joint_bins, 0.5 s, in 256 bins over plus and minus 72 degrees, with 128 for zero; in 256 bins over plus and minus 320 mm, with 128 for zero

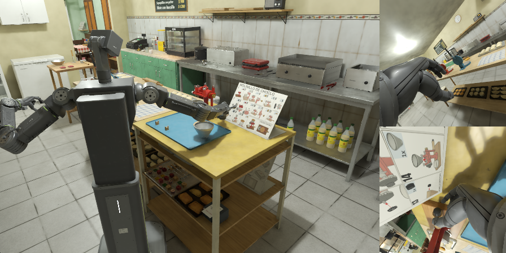R joints 0 62 8 50 105 -36 126, 477 -721 72, 99 -17 0, 1 1 -100, 27, tips 12 12 105, 12 66 106, 6 37 63, -8 34 55, -18 33 50. L joints -37 47 61 111 117 -56 -43, 379 472 255, 56 -35 -75, -73 21 -65, 45, tips 12 -10 105, 20 -68 105, 5 -68 105, -9 -34 56, -18 -32 50. Torso joints 802. Base. Camera -1202 -231 765, 90 -13 -42, -15 -99 -3

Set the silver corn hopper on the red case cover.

108 137 141 142 128 130 143 85 128 128 128 128 128 128 128 128 128 128 128 128 128 128 128 128 128 128 128 128 128 128 142 128 128 128 128 128 128 128 128 128 128 128 128 128 128 128 128 128 128 128
